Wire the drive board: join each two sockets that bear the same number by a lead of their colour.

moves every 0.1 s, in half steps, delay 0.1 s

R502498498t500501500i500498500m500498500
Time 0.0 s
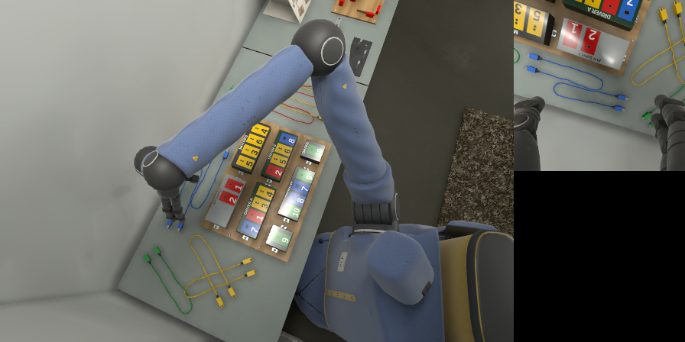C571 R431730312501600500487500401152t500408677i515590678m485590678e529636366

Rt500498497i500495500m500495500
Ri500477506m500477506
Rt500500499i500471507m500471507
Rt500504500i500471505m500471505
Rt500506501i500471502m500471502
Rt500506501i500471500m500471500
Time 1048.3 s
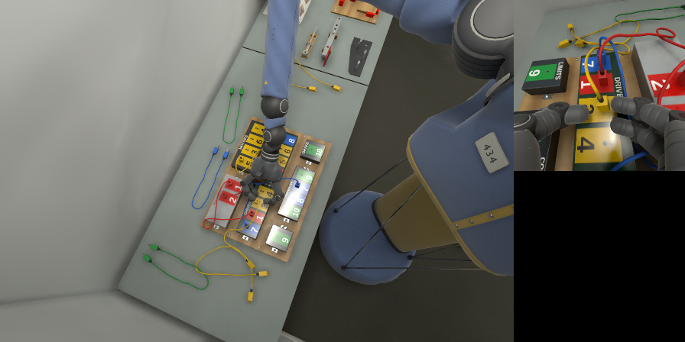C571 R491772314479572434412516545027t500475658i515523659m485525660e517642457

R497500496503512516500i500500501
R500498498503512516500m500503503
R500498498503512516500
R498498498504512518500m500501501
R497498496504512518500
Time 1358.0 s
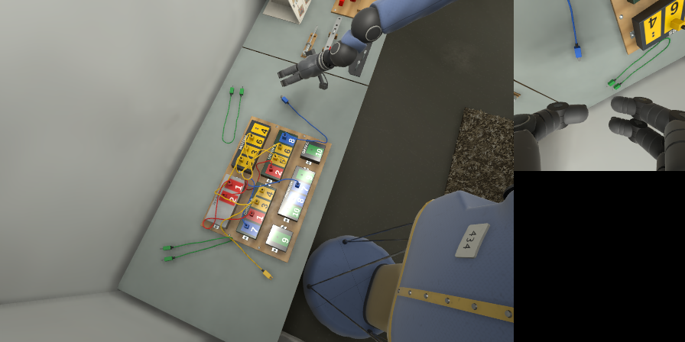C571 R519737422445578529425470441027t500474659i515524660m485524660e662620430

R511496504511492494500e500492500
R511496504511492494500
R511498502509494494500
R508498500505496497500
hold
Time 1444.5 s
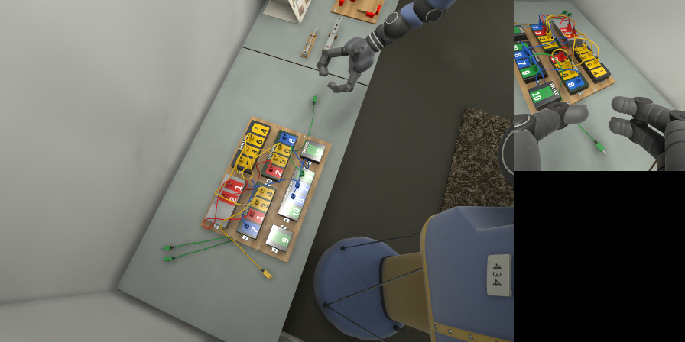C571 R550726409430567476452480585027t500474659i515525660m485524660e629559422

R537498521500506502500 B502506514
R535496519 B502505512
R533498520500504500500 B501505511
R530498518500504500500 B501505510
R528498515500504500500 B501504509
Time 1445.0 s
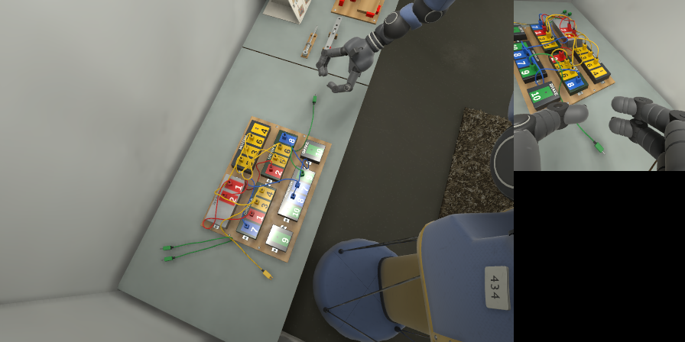C571 R549726409430567476452480585027t500474659i515525660m485524660e620558418

R525496511500504500500 B501504508
R520496510 B501503507
R516498507500502500500 B501503505
R511498506 B501502504
R509498504500502500500 B500501503
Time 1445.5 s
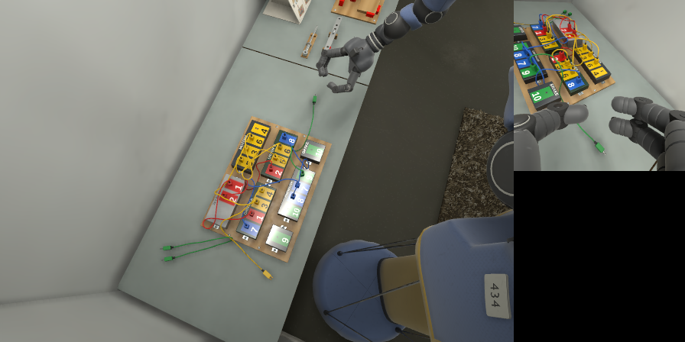C571 R549726409430567476452480585027t500474659i515525660m485524660e615558416

R509496502 B500501502
hold
hold
hold
hold
R500510502515498493500
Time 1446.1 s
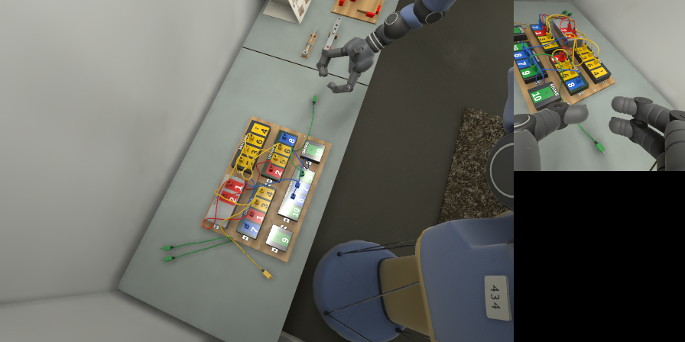C571 R549726409430567476452480585027t500474659i515525660m485524660e614558415

R498522509528494488500
R498524509534492485500
R497522507535492483500
R499518504535494483500
R498516502533492481500
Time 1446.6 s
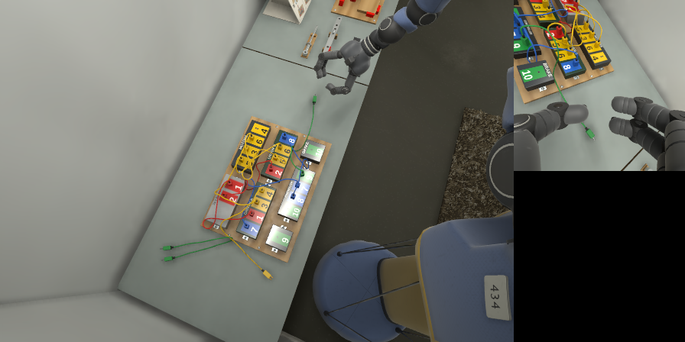C571 R549732411437577488445467577027t500474659i515525660m485524660e610555414

R499516504533492481500
R499516504533492481500
R498516502532492479500
R498514502532490479500
R496514503532490477500
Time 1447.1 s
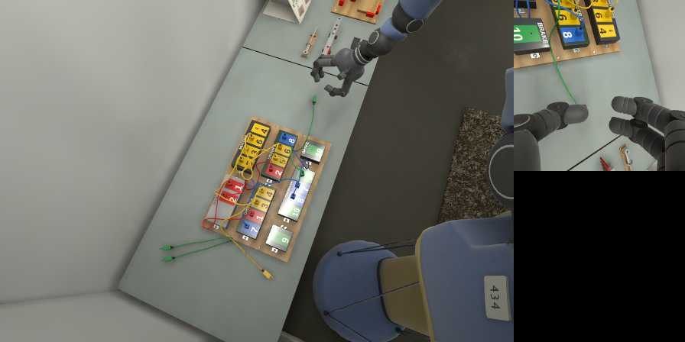C571 R549737413450586508434456561027t500474659i515525660m485524660e605553413

R498514502532490477500
R498514502532490477500
R498516502530490476500
R498518502530492476500e466538515
R499518504530492476500
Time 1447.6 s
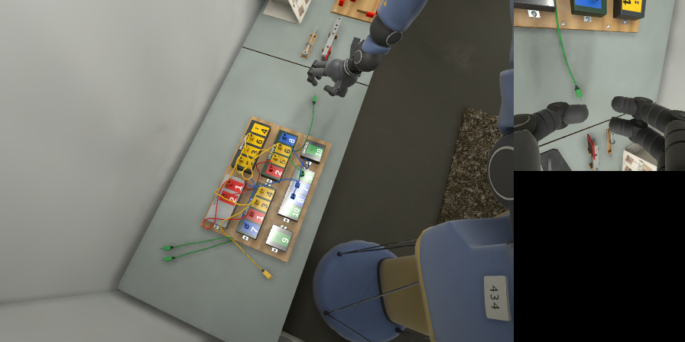C571 R548742415466589529420456541027t500474659i515525660m485524660e599556414

R498518502527492474500
R496518503527492474500
R497522505527492474500
R497524507527492472500
R498526509527492472500e490622531
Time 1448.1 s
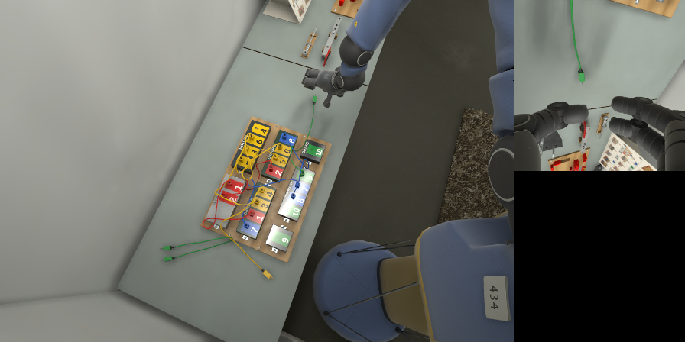C571 R547747417481585549409466523027t500474659i515525660m485524660e592571419

R498528509525494474500e489632527
R501520504517498482500
R502506500509500492500
R504498497
hold
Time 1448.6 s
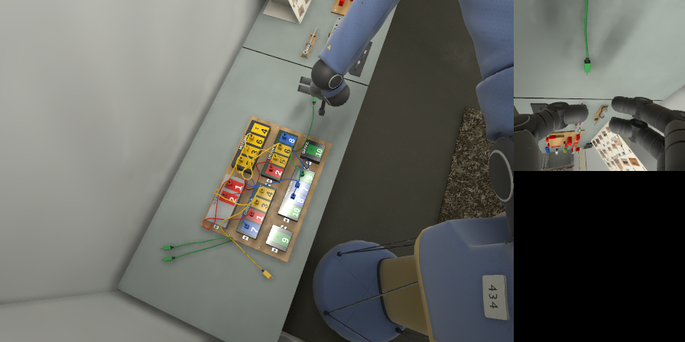C571 R547753420492578561403480514027t500474659i515525660m485524660e590594424

hold
hold
Re515510503
hold
Re521514504
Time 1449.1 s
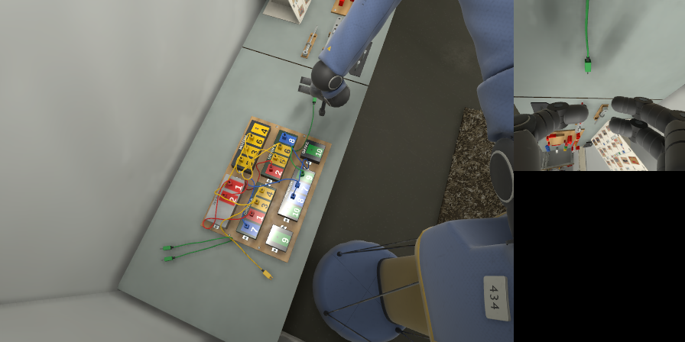C571 R547753420492578562403480514027t500474659i515525660m485524660e592596424

hold
Re517510503
hold
Re519510502
hold
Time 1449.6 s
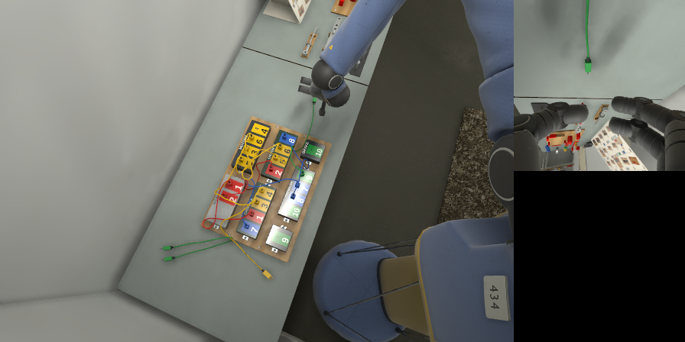C571 R547753420492578562403480514027t500474659i515525660m485524660e596599425

R502496498e513506502
Re513506502
hold
Re513506502
hold
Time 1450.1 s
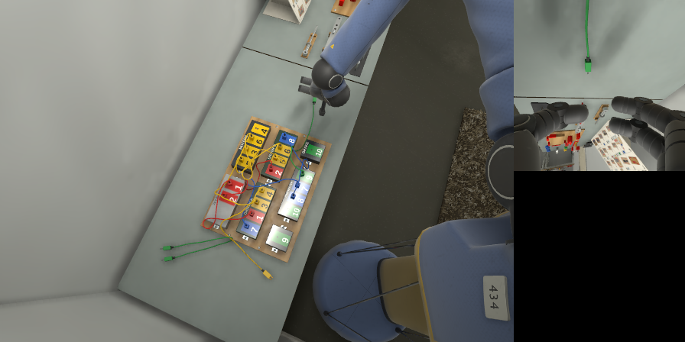C571 R547753420492578562403480514027t500474659i515525660m485524660e599601426

Re511508502
hold
Re511506502
hold
Re511506502
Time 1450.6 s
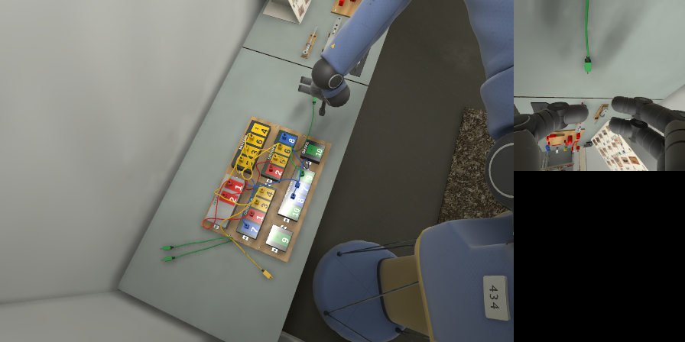C571 R547753420492578562403480514027t500474659i515525660m485524660e602603426

hold
Re511506502
hold
hold
Re511506502
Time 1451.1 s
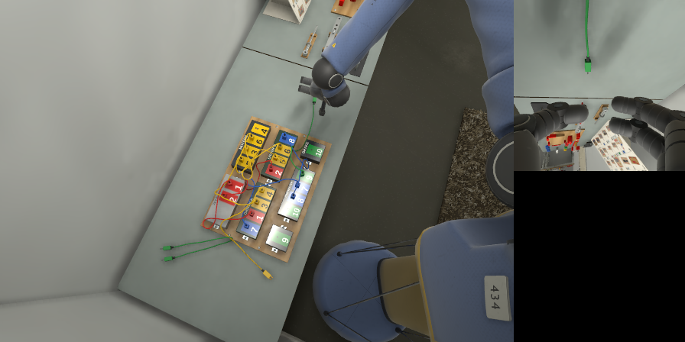C571 R547753420492578562403480514027t500474659i515525660m485524660e604605426

hold
hold
R504496497e511504502
Re513506502
hold
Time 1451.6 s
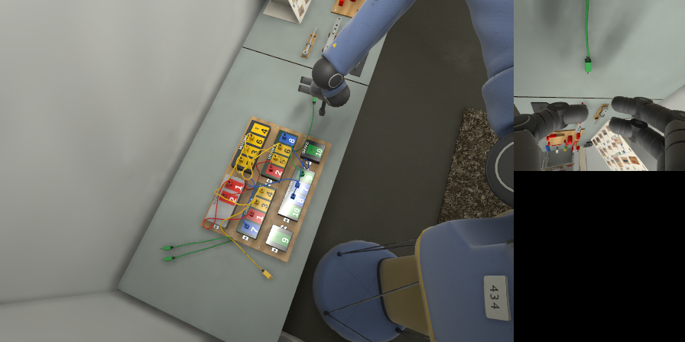C571 R547753420492578562403480514027t500474659i515525660m485524660e606606426

hold
Re509504502
hold
Re515506501
hold
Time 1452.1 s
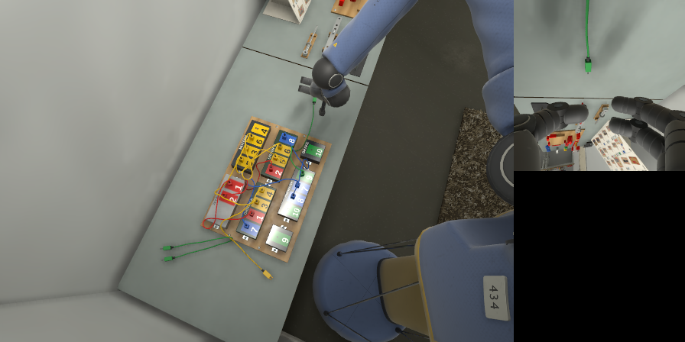C571 R547753420492578562403480514027t500474659i515525660m485524660e607608426

hold
Re510502500
hold
hold
hold
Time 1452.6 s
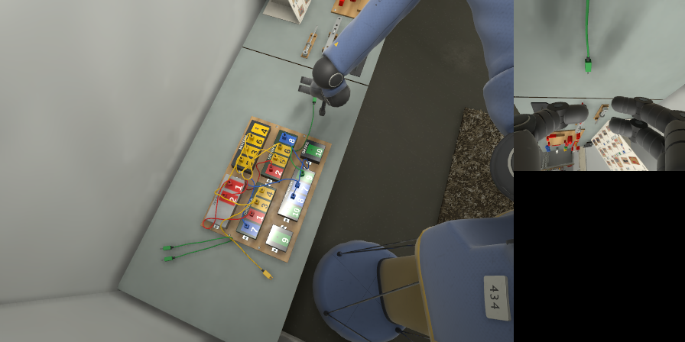C571 R547753420492578562403479513027t500474659i515525660m485524660e609609426

hold
R504526501
R506558507t500502499i500498499m500498499
R506578509t500502500i500498500m500499500
R504582509t500503499i500498499m500498499
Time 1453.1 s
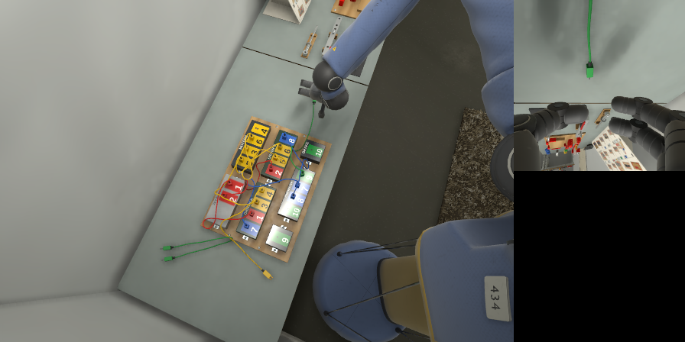C571 R547761421492578562403480514026t500475658i515524660m485523659e607611426

R506574509t500505498i500496499m500496499
R506558507t500499500i500500501m500501500
R505542503t500499501i500500501m500501501
R504530499
R502514500t500499501
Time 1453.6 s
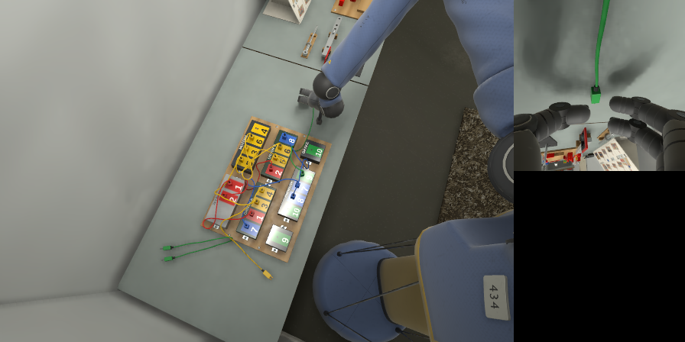C571 R548778424492578562403480513023t500477658i515522660m485522659e601620426

hold
R502498498
R504498497500502500500
hold
hold
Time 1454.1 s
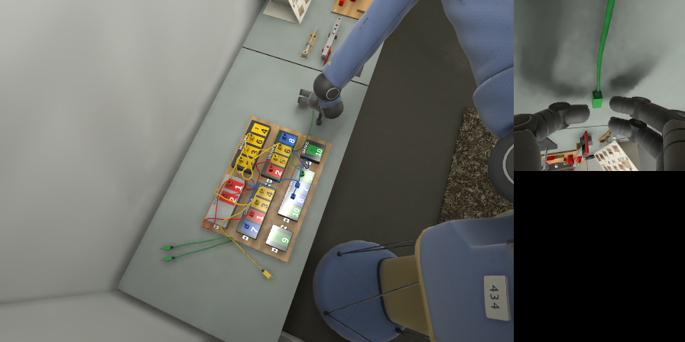C571 R548779424493578562403480514024t500476659i515522660m485523660e600621426

hold
hold
R499494496
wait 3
R500506498500498500500
R500516498500496500500
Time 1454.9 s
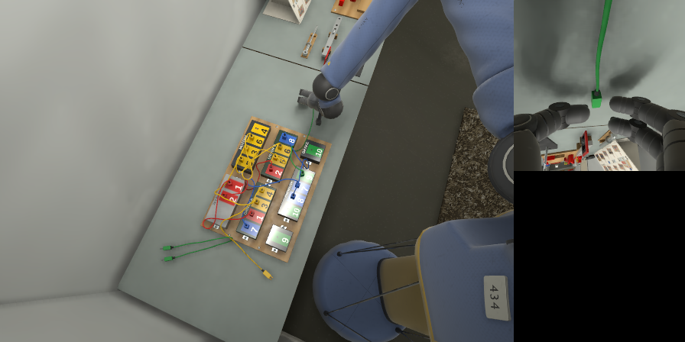C571 R548779424493578562403480514024t500476659i515522660m485523660e600621426

R502518498
R502514500500498502500
R502510502
R505506503
R505502503
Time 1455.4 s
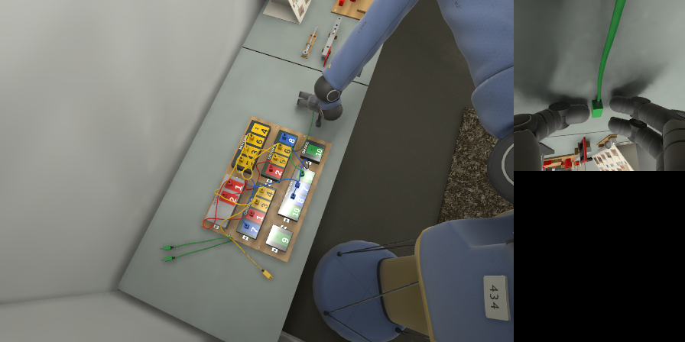C571 R548784424491578562403479512024t500476659i515522660m485523660e599623426

R502500502
R502500500
R502502500
Ri500501500
R502502498
hold
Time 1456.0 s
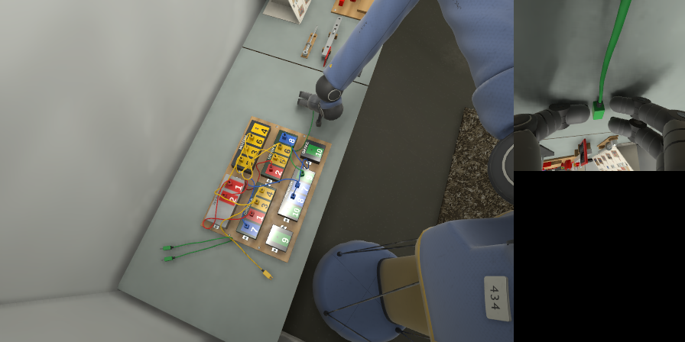C571 R548785425491578562403479512023t500477658i515523659m485523660e599623426

hold
R502498498t500505500i500496501m500495500
R501496496
hold
Rt500503500i500495500m500495500
Rt500502500i500495500m500495500
Rt500502500i500495500m500495500
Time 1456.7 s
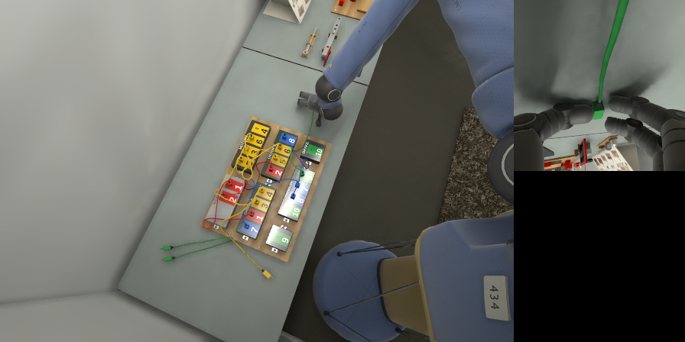C571 R548784425491578562403479512015t500482658i515520660m485518660e599622426

Rt500503500i500495500m500495500
Rt500503500i500495500m500495500
Rt500503500i500495500m500495500
Rt500504500i500495500m500495500
Rt500504500i500495500
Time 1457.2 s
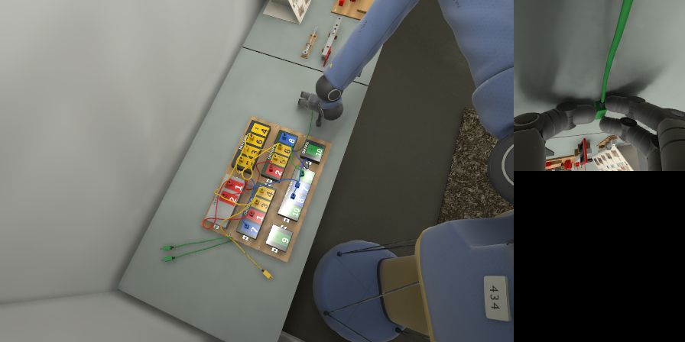C571 R548784425491578562403479512005t500485659i515516660m485510660e599622426

Rt500500499i500499499m500500499
Rt500502497i500496498m500499498
Rt500505496i500494497m500497498
R502498498t500510494i500490495m500493496
R504494497t500515490i500485492m500489493
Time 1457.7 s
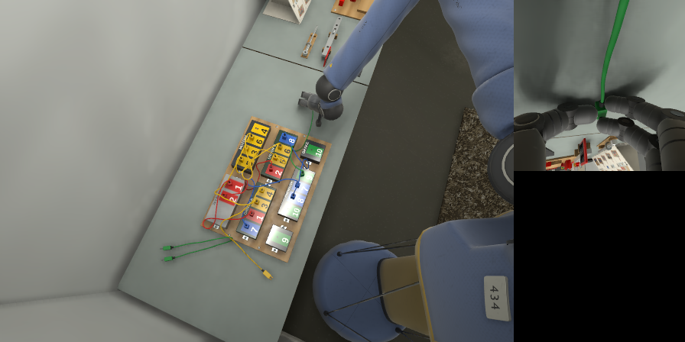C571 R548784425491578562403479512003t500486658i515516660m485507659e599622426

R502492498t500516489i500483491m500490494
R502488498t500514491i500483492m500494497
R502484498t500511494i500486493m500498500
R502480498t500507497i500488495m500500502
R502478498m500500501
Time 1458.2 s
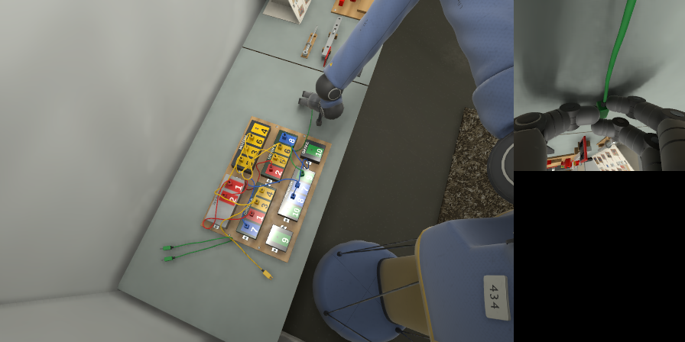C571 R548782425491578562403479512000t500489657i515517662m485501655e600621426

R502472498
R502466498
R502460498
R502464498
hold
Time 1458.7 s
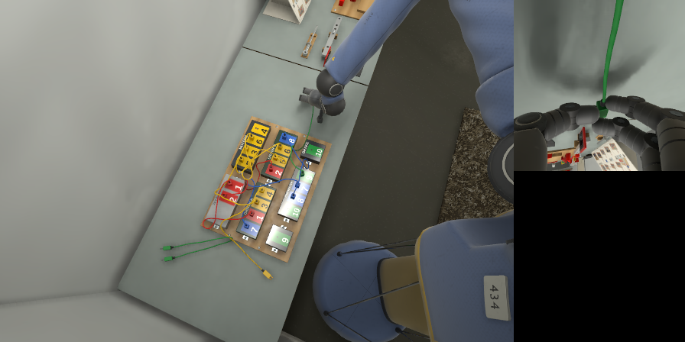C571 R548775425491578562403479512000t500488658i515517662m485501657e603617426

R502492498
hold
hold
R496468493496500501500e522480500
R494436489490500502500e547456503
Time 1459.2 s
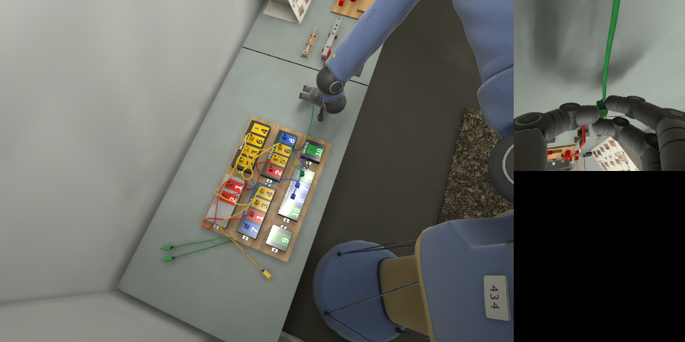C571 R548773425491578562403479512000t500488658i515517662m485501657e604615426

R489410488478502504500t500509494i500487493m500498499
R491404487469502506500
R489408488463502508500t500511493i500485492m500496498
R485416489461500510500t500512492i500484491m500495497
R483424487461500510500t500514491i500482490m500494497
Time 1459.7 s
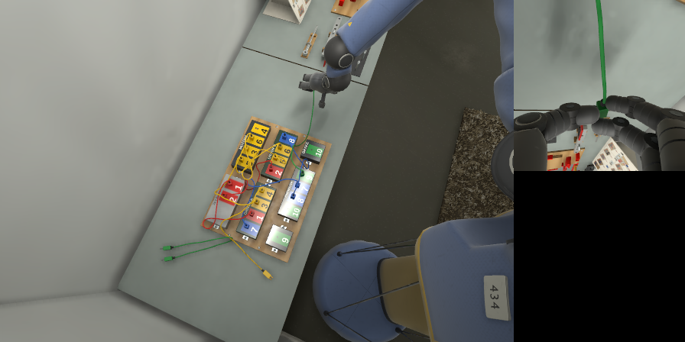C571 R545754422489588545404479518000t500489658i515517662m485501656e622597425

R485430487461502510500t500516489i500480489m500493496e579454478
R485434485461502508500t500518488i500479488m500492495e571464479
R482438483461500508500m500492495
R482440481459500510500i500478487
R480442480459502510500m500491495
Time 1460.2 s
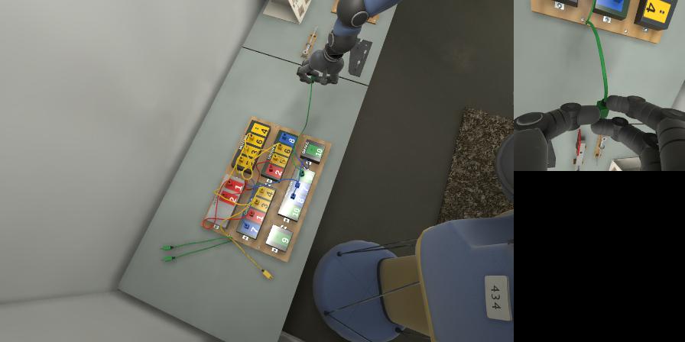C571 R541737418483597514406480526000t500490658i515518663m485500657e641585420

R479446478461502510500
R476450474461500508500
R476454472461500508500
R473456469461502510500
R471458467461502510500
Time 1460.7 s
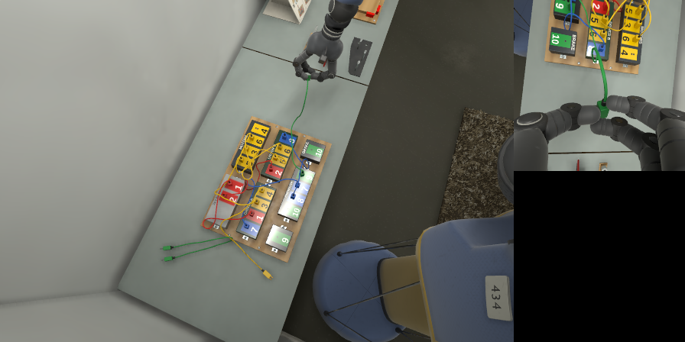C571 R535724411476595481407483534000t500490658i515518663m485499657e649583417

R470460463459502508500
R467462460459500508500e494532509
R465466458461498508500
R464468454463492508500
R463470450465484507500
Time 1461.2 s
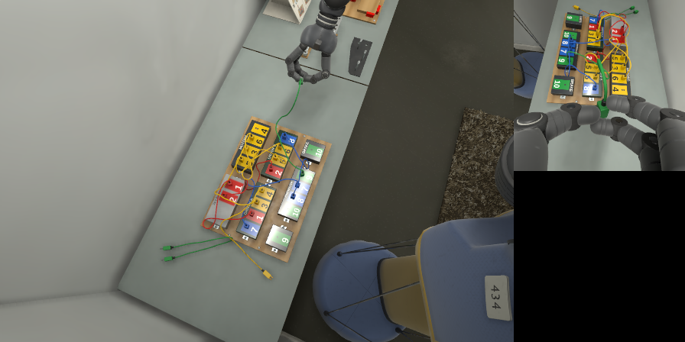C571 R527714401470581450409490539000t500490658i515518663m485499657e650588418

R463472446469478506500
R460476445470476504500
R457478439474472501500t500516489i500478488m500493495
R458480435480470500500t500517489m500492495
R457482429487466498500t500518488i500477487m500492494
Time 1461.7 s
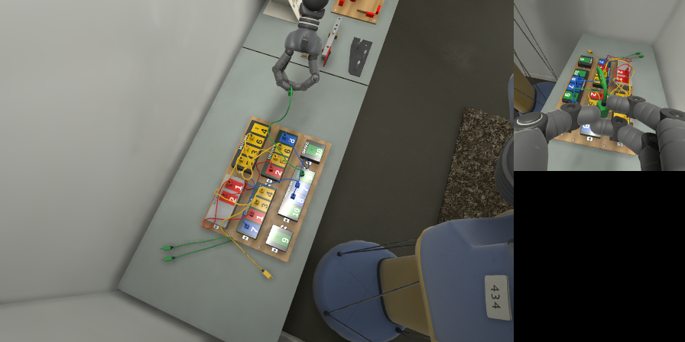C571 R518707386479563425403496523000t500490658i515518663m485499657e635595423

R459486427496462499500t500516489i500478488m500492495
R460488426500460500500t500514491i500480489m500495496
R463492428500460500500t500515490i500479489m500493496
R466496431500460498500t500517488i500477487m500492494
R470498435500462498500t500518487m500491494
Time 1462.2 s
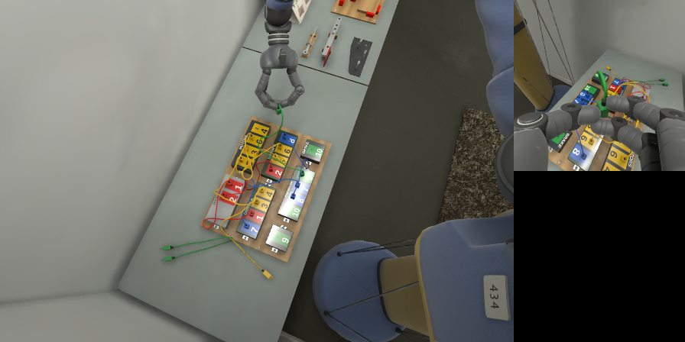C571 R508704368505559420400497492000t500490658i515518664m485499657e609607426

R481498455500474500500
R493498477502486500500t500517489i500478487m500492495
R502496489502492500500t500515490i500479488m500493496
R502496489500494500500t500512492i500482490m500496497
R500498490500496500500t500508495i500485492m500498499
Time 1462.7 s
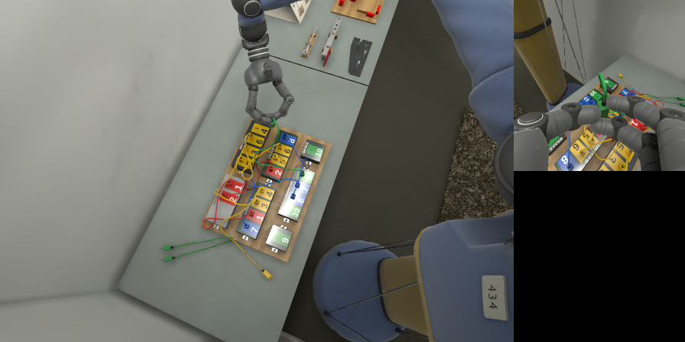C571 R503704359521559422404498472000t500490659i515518664m485499657e592617425

R498500488500496500500
R497500486500494500500
R498500488
R500500488500496500500
R500498490500494500500e477498497
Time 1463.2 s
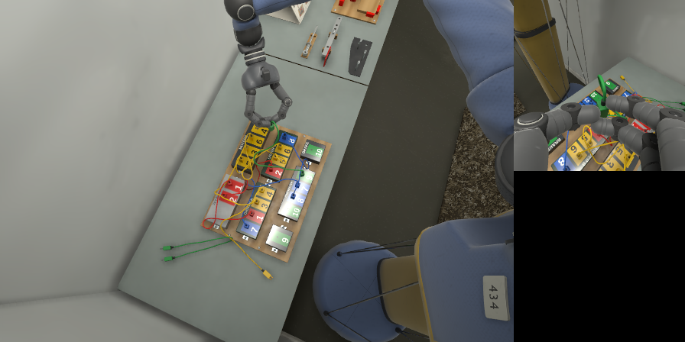C571 R502705357525559423405497468000t500490659i515517664m485500658e588620425

R500496490500494500500e473484497
R498494490500494500500e471480496
R497496486500494500500e471482496
R497498486500492500500e464484495
R497496486e469484496
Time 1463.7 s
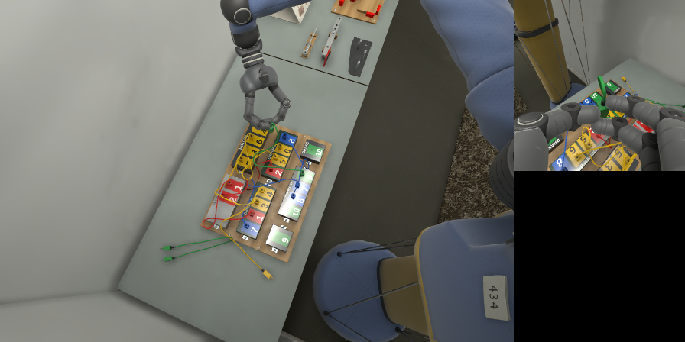C571 R502705355527559424406497465000t500490659i515517664m485500658e585619424

R497496486502492500500e464484495
R496500480502488500500e453488491
R492500473500484500500e438484488
R490500469500484500500e436476485
R489500467500482500500e431478483
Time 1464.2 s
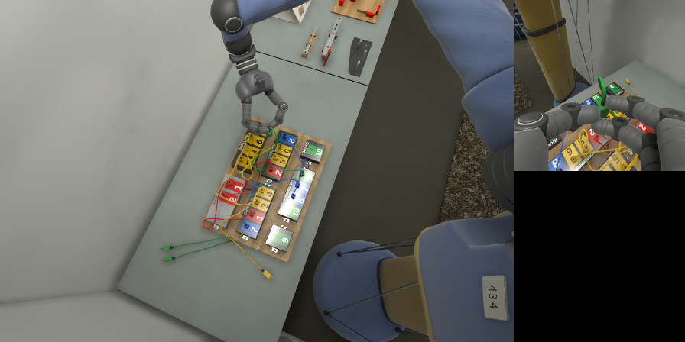C571 R501705351534559426410498457000t500490659i515517664m485500658e576615422

R490502461500478500500e418474478
R488506449500470500500e393466467
R483508438500464500500t500510494i500484492m500497498e370450453
R482512432502462500500t500509494i500485492e361448437
R484510432502462500500t500511493i500484491m500496498e365448430
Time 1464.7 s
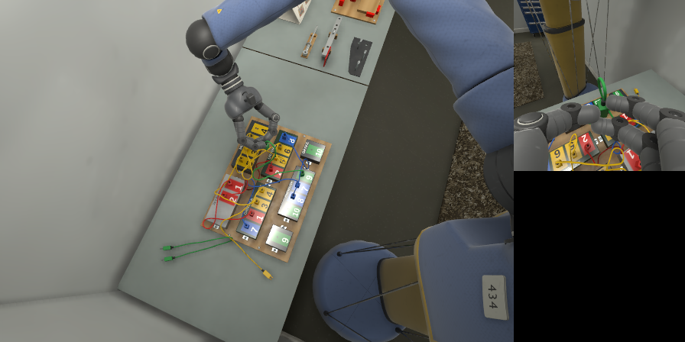C571 R497707341550558436422497437000t500490659i515517664m485500658e554607415

R489514435502462502500e375462426
R493514436500462502500t500509494i500485492m500498498e382468422
R495516438500462500500e380464410
R495518438500462500500t500512492i500483491m500496497e382468402
R495518436500462500500t500513491i500481490m500494497e393482404
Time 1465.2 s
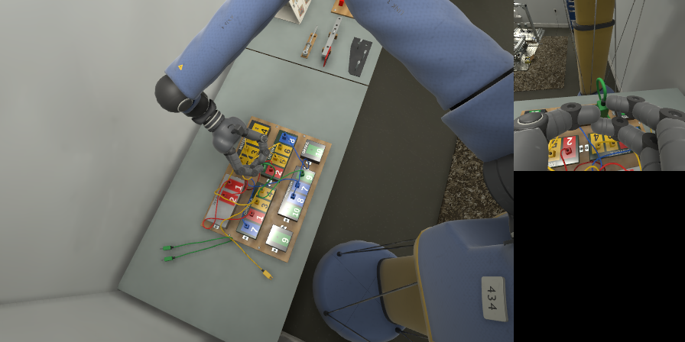C571 R495712325568559457448498415000t500490659i515517664m485500658e523595395

R497522433500462500500t500515489i500480488m500492495e398494400
R499524433500462500500e403498395
R501524434500462502500t500512492i500482490m500495497e411502394
R505526434500462502500e419504394
R507530433500462502500t500510494i500484492m500497499
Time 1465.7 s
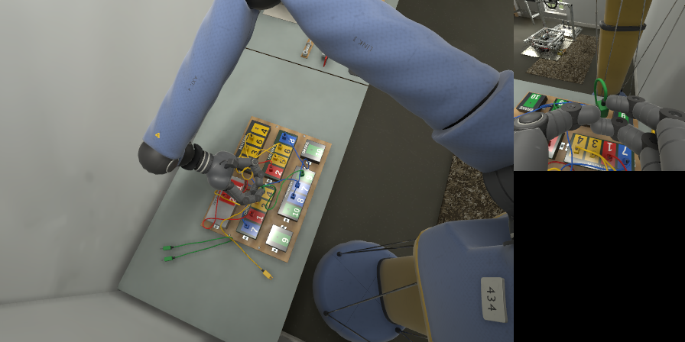C571 R494718309579558482480497402000t500490659i515517664m485500657e498592369

R509532433500462500500t500509494i500485492m500498499
R511536434500462500500t500510493i500484491m500497498e433510381
R519542435500462500500t500509494i500485492m500498498e436498368
R522546438500462502500t500511493i500484491m500496498e445502370
R527552441500462502500t500513492i500482490m500495497e453524379
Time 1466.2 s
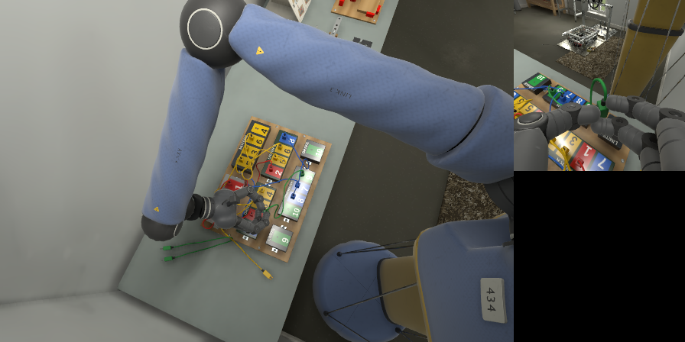C571 R496728293581558510514497401000t500490659i515517664m485500658e481594339

R528562447500462502500t500514490i500480489m500493496e459544388
R527576454500462502500t500516489i500479488m500492495e463556389
R521584461500464502500t500518488i500477487m500491494e469564390
R516588470500468500500t500518486i500477486m500490493e475568397
R508578480498474502500t500518487
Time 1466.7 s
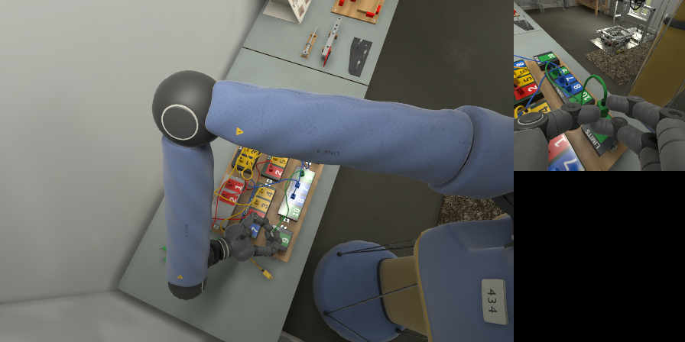C571 R503746282573558537547497412000t500490659i515517664m485499658e471605308

R504562489498484502500i500476486
R501544494498492502500
R504520497m500491494
Rt500514490i500479488m500494496
R502496500t500511493i500482491m500496498
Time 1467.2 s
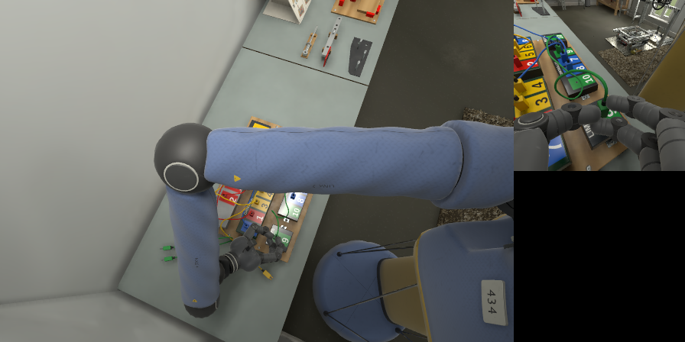C571 R503761279567558546558497419000t500490659i515518664m485499657e470616295

Rt500509495i500484492m500498499
hold
Rt500509494
R504502499502502500500
R504508501502502498500
